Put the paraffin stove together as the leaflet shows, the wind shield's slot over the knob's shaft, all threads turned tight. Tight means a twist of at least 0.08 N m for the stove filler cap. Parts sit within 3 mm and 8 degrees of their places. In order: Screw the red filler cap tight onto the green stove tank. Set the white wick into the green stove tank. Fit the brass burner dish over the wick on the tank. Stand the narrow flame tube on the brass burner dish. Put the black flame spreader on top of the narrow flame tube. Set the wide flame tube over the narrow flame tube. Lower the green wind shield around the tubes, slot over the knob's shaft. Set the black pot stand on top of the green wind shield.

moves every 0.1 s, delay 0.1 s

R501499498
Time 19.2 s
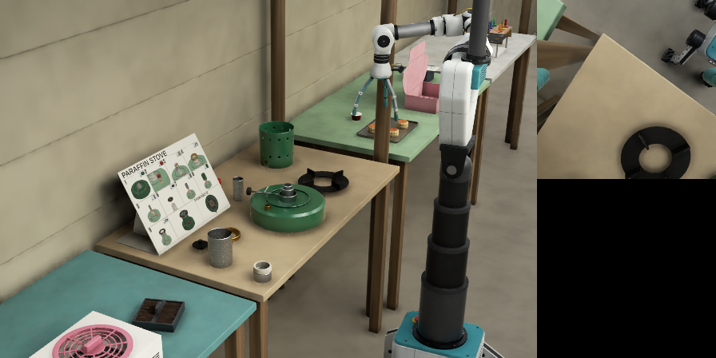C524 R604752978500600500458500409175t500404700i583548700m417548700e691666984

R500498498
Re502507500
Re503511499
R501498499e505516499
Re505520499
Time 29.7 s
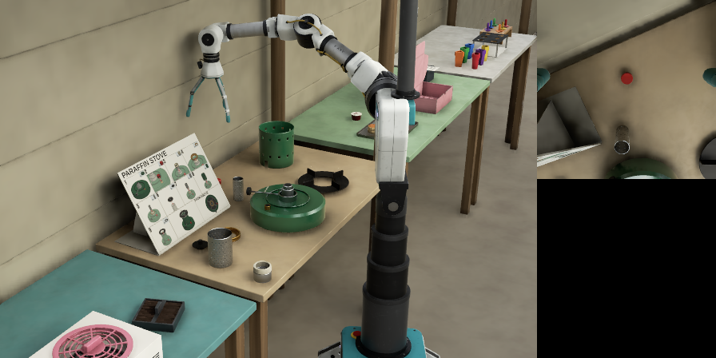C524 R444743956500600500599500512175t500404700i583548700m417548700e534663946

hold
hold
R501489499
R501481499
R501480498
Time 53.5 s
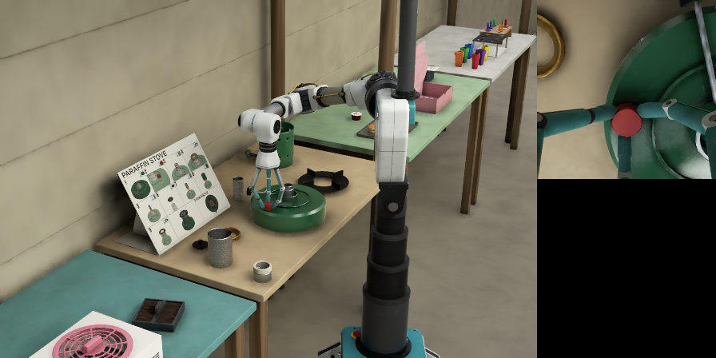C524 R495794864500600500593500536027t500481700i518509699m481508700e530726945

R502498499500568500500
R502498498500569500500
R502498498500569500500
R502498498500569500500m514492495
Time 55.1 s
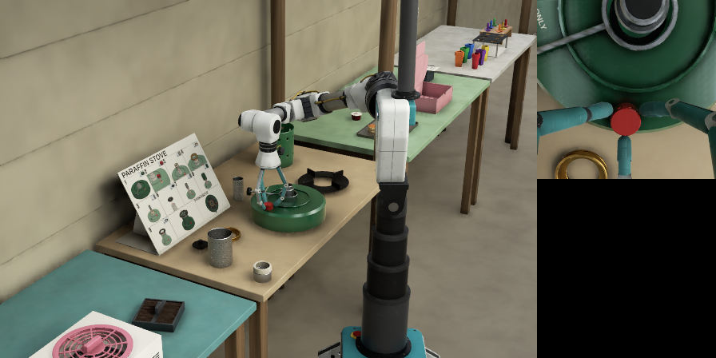C524 R495794864500600500551500414036t500476700i521512699m477511700e532734944

R501499499500436500500m501501499
R501499499500436500500t500501500
R500499499500436501500
R501499499500436500500
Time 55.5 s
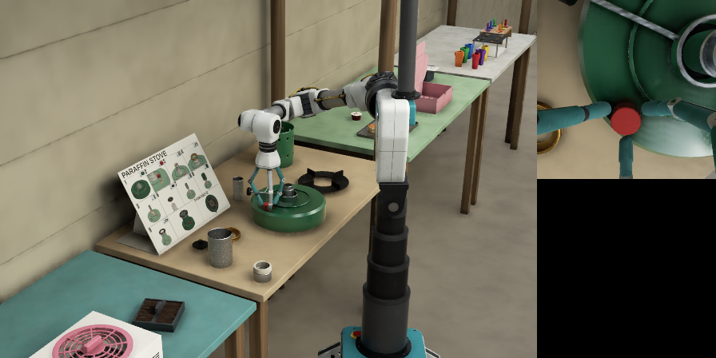C524 R495794864500600500596500471038t500475699i522512699m478512699e531730944

R501499499500436500500
R501499499500436500500e499487504
R501499499500436500500
R501499500500436501500
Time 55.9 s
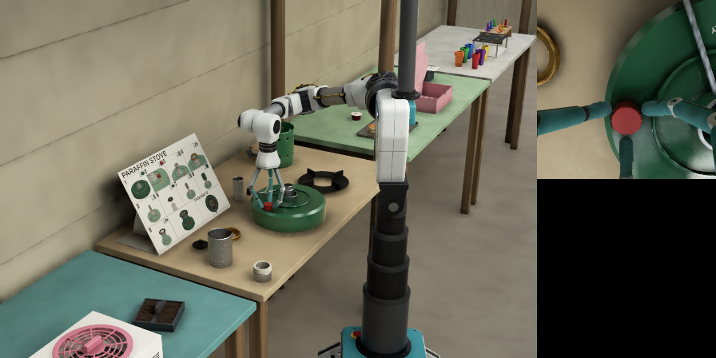C524 R495794864500600500590500544038t500475700i522512699m478512699e530727945

R501499499500436500500
R501499499500436500500t500503500i498499500m502499500
R501499499500437500500t500505500i496498500m504498500
R501499499500440500500t500505500
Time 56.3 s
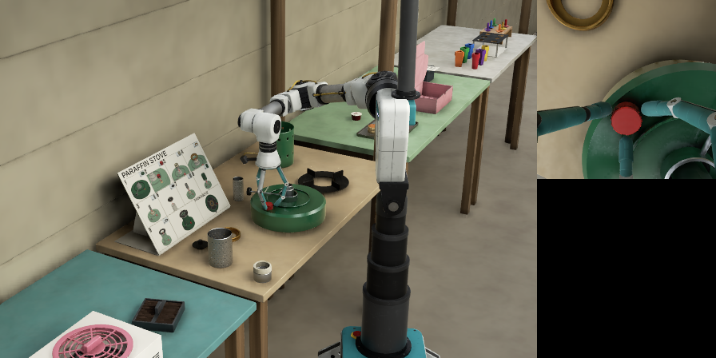C524 R495794864500600500536500593035t500477700i521512699m479512699e529723946

R501498499500457500500t500505500i496498500m504498500
R501499499500476500500t500500499i496497500m504498500
Ri500499500
R501499499t500504499i497498499m502499500
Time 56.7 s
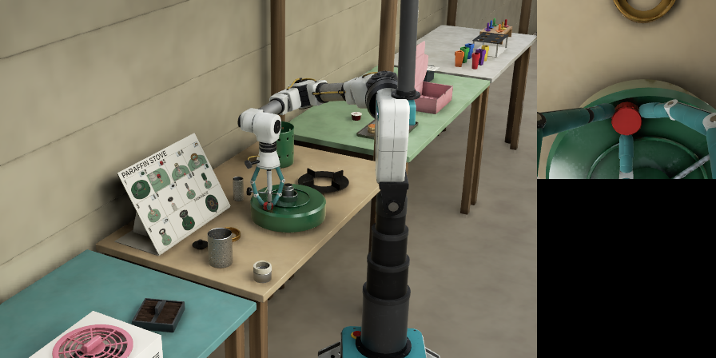C524 R495794864500600500490500600029t500479700i518511700m482510699e529721946

Rt500509498i493495497m507497498
Rt500513497i487492495m511494496
Rt500509498i490493497m509495497
hold
hold
R501500499
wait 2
R500499499500521500500
R500499499500541500500
